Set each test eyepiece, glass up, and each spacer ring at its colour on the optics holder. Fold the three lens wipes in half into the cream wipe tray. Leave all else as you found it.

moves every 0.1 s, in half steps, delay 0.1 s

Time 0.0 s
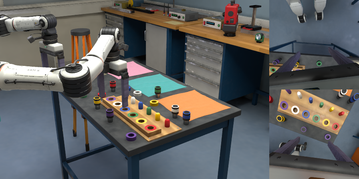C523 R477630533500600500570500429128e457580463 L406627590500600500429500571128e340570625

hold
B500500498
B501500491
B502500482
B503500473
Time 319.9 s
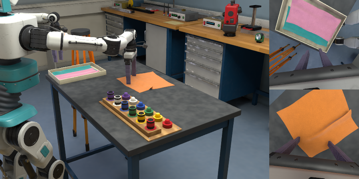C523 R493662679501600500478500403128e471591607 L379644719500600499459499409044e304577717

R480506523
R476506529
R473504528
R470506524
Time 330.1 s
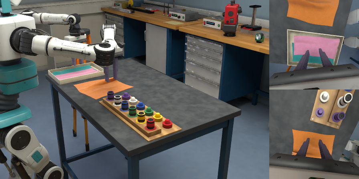C523 R468646635499600500423499436042e468589561 L413644701499600499432499427044e340577720

R497500511502498499500 L505500496 B500500490
R497500516502496499500 L505500496 B500500489
R495500518500496500500 L505500496 B500500487
R494500521500496500500 L503500497500502500500 B500500486
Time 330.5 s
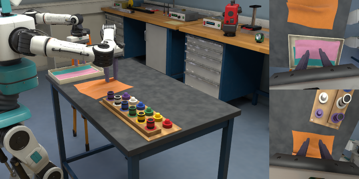C523 R468646634500600500423500437042e466589559 L417644698499600499429499430044e346577719

R494500521500496500500 L503500497 B500500485
R495500523500494500500 B500500484
R493500525500494500500 L504500499 B500500484
R494500527500494500500 B500500484
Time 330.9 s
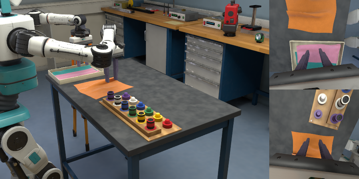C523 R468646633500600500422500437042e465590558 L422644693499600499425499434044e352577719

R495500529500494500500 B500500483
R493500530500494500500 L501500497 B500500482
R493500530500494500500 L501500497499502498500 B500500483
R493500530500492500500 B500500483
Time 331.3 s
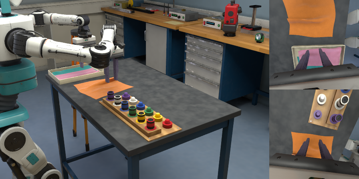C523 R468646632499600500422499438042e463590558 L427644688500600499421499439044e358577718

R493500530500492500500 L498500501500500500500 B500500483
R493500530502494499500 B500500484
R493500530502494499500 B500500485
R493500530500494500500 L499500503 B500500485
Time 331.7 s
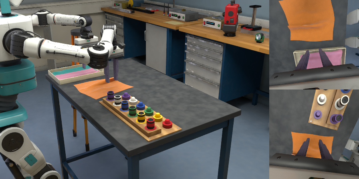C523 R468646632499600500422500438042e461590558 L431644684499600499418499443044e364577717

R494500527500494500500 B500500486
R495500525500494500500 L499500503500498500500 B500500487
R495500525500494500500 L497500503 B500500489
R495500523500496500500 L497500505 B500500490
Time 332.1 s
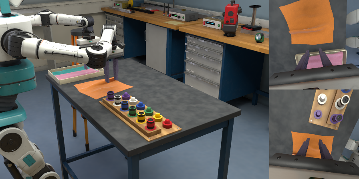C523 R468646633499600500422499437042e459590559 L434644680499600499416499445044e368577716

R494500521500496500500 L497500505 B500500491
R495500518502496499500 L497500503500498500500 B500500493
R497500516502496499500 L495500504 B500500495
R496500514500496500500 L496500506 B500500496
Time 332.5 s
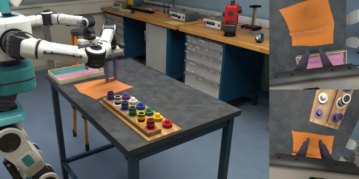C523 R468646634499600501423500437042e459590560 L435644679499600499416499446044e370577716

R497500511 L497500505
R498500507 L497500503500498500500 B500500499
R498500507500498500500 L497500503 B500500499
R498500507 B500500498
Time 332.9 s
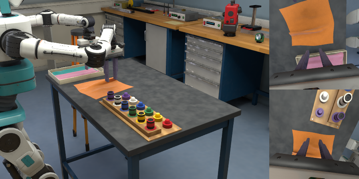C523 R467646635499600500423499436042e458590562 L435644680500600500416499446044e369577717

R499500504 B500500497
R499500504 L501500497 B500500496
R500498506 B500500495
R498498507500498500500 L503500497500502500500 B500500494
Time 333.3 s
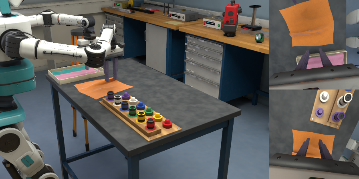C523 R468646635499600500423499436042e458590562 L436644678499600500415499447044e371577716

R498500507 B500500493
R499502509500498500500 L501500497 B500500493
R497500511500496500500 L501500497 B500500492
R496500514 L501500497 B500500492
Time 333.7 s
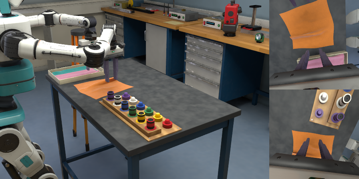C523 R468646634499600500423499436042e457590561 L438644676499600500414499450044e374577715

R496500514500498500500 L501500497 B500500492
R496500514500496500500 B500500492
R496500514 B500500492
R498500513502498499500 B500500492
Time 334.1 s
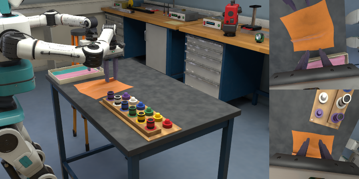C523 R468646634499600500423499436042e455590561 L440644673500600499412499452044e377577714

R496500514499498498500 B500500492
R496500514497496499500 B500500493
R494500514497496499500 L500500500 B500500494
R494498514 L498500501 B500500494
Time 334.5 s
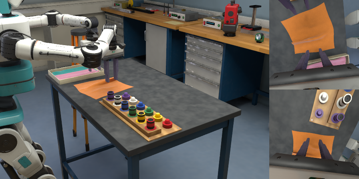C523 R468646634498600502423500436042e454590560 L442644671501600497411499454044e378578714

R495500512497498497500 L498500501 B500500495
R497500511 L498500501 B500500496
R495500510493498498500 L497502503
R495500510 L497502503 B500500498
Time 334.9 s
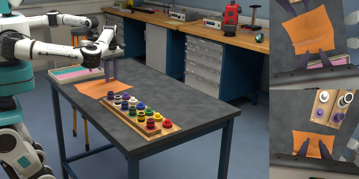C523 R468646635498600503423500436042e454590560 L442644670501600497411500455044e379578715

R496498508 L497502503508498504500
R497498505494500496500
R497498505 L496500501
hold
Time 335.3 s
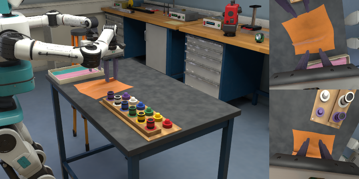C523 R468646635498600503424500436042e453590560 L442643671502600496411500454044e378578715

R499500503492500496500
hold
hold
R500502500 L498506501
R501504497 L497510505
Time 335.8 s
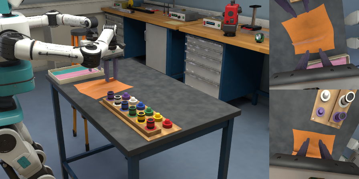C523 R468646635498600503424500435042e453590561 L442644671502600497411500454044e378578715

R503508495 L494516508
R502508493 L491518511
R502506493 L491518511
R504506492 L495512510
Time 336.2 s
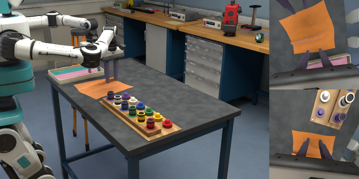C523 R468648634499600501424500435042e453591561 L440647673500600499411500454044e378579716

hold
hold
L500500500
hold
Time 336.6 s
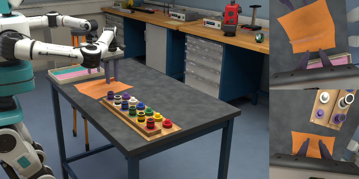C523 R469648634499600500424500436042e453591561 L440648673500600500411500454044e378579716

hold
R501504502 L500504500
R499508504503500501500 L502508499497500499500
R499514504 L501516497
R499518504503500501500 L501520497497498497500
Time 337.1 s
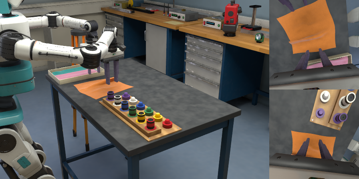C523 R469650634499600501424500436042e453592561 L440650673500600499411500454044e378580716

R498524507505500503500 L503526497495498497500
R499528509505500503500 L503528497495498497500
R501530508 L501530497
R500530506503498501500 L502530499497500497500
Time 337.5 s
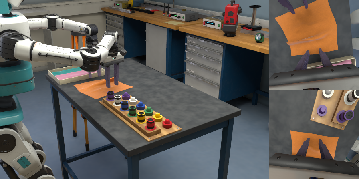C523 R468656636497600504424500436042e453595561 L441656672502600496412500453044e377584716

R501526502 L502528499
R500522500 L500522500
R500516500 L500516500
R500510500 L500512500
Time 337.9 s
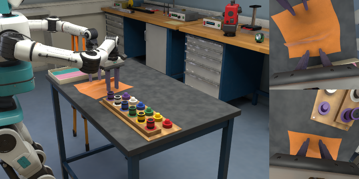C523 R468661636497600505424501435042e452597560 L441661672503600495412500453044e376587717

hold
R500502500
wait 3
R500502500 L500502500
R500504500 L500504500
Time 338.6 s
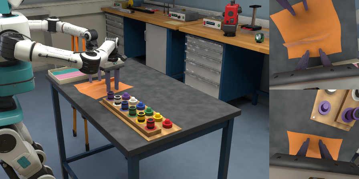C523 R468661636497600505424501435042e452597560 L441661672503600495412500453044e376587717

R500504500 L500506500
R500504500 L500506500
R500504500 L500504500500500500497
R500504500 L500506500500500500509
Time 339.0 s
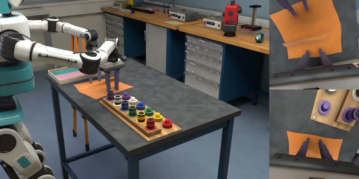C523 R468662636497600505424501435042e452597560 L441662672503600495412500453044e376587717

R500506500
L500504500
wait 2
L500506500
hold
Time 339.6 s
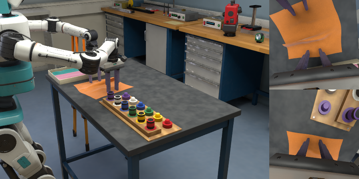C523 R468662636497600505424501435042e452597561 L441662672503600495412501453043e376587717

hold
L500504500
R499506498500502500500 L500504500501498502500
R499506496499504498500 L498506501
R498506494499504498500 L496504501503496501500
R497506490498504501500 L495504504503496501500
R498508486498506501500 L494504502503496501500
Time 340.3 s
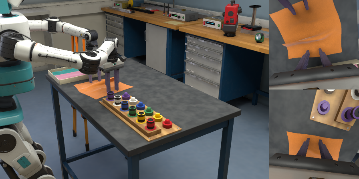C523 R468662636498600504423501437042e452597560 L441662672503600496413501451043e377587716

R498508486497506499500 L492506502503494503500
R497508484496506499500 L492506502503494503500
R497508484496506499500 L492506502503494503500
R497508484496506499500 L492506502503496503500
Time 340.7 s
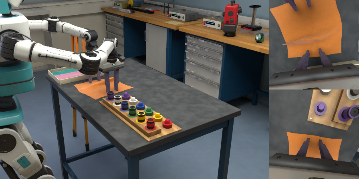C523 R468662634499600503420501440041e452598558 L440662673502600498415501448043e377587716

R497508484496506499500 L492506502503496503500
R497508484496506499500 L492506502501496504500
R498508486 L492506502501496504500
R497508490498502501500
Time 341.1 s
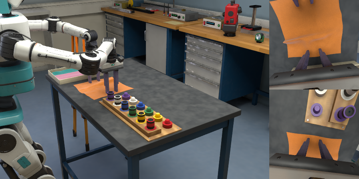C523 R468662632500600501418501443042e452598558 L439662673501600499416500445043e377586716

R498508492498502501500
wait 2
L494508502
R500508494
R499506492 L492508502501498502500
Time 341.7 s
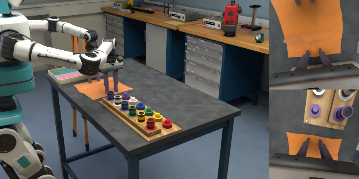C523 R467662631500600501417501444042e452598557 L439662673501600500417500445043e377586716

R501506491 L493508504
R502506493498500501492 L493508504501500502490
L495508504501500502490
R501508496 L497506503501500502490
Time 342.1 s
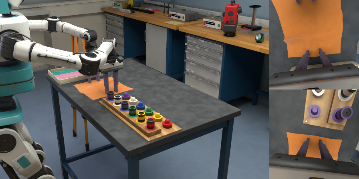C523 R467662631500600501417500444042e452598557 L439662673501600500417501444043e377586716

hold
L496508501
hold
R501508497500500500492 L496508501501500502492
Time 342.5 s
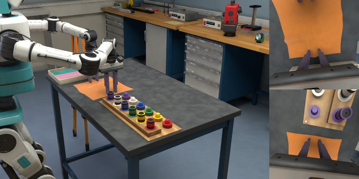C523 R467662630500600500417500444034e452597557 L438662674501600500417500444033e377586716

hold
hold
R501510497
hold
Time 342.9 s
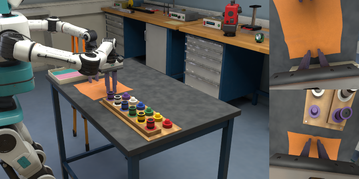C523 R467662630500600501417500444027e452598557 L438662674500600500417500444026e377586716

hold
R501508497500502500490 L498506501501500502492
R501508497500502500490
R501510497500500500490
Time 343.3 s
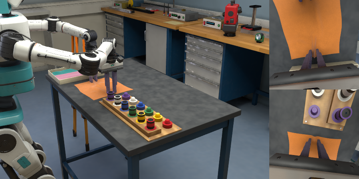C523 R467662630500600501417500445027e452598556 L438662674500600500417500444019e377586716

hold
R501508497
L500508500
hold
L498506501
R504510499500500500490
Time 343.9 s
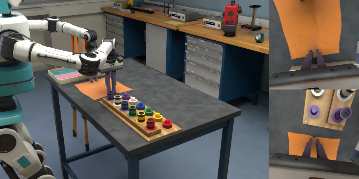C523 R467662630500600501417500444018e452598556 L438662674500600501417500444018e377586716

hold
R502508499 L500508500500502500491
hold
hold
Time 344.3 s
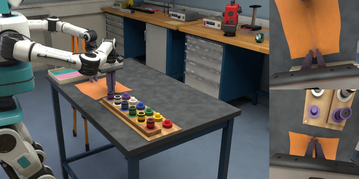C523 R467662630500600501417500444009e452598556 L438662674500600501417501444013e377586716

L498506501
R502508499500500500505
hold
R504508499499500498495 L500508500499500503495
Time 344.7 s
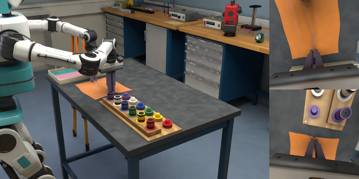C523 R467662630500600501417500444014e452598556 L438662674500600501417501444009e377586716

R501506497498500501493 L500508500499500503495
R501508497498500501493 L498508501500500500500
R502508499500500500493
R502508499500500500495
